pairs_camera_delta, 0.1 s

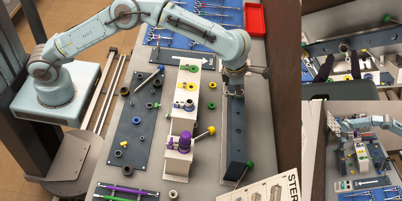R 290 -34 964, 30 65 70, -17 76 -63, 45. Base. Camera 917, 0 -63 -77

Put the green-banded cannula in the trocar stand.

position x=+0 y=+2 z=+2 rotation rx=+0.1 ry=+0.1 rz=-0.1 | base forward=+0 left=+0 turn_left=+0.0
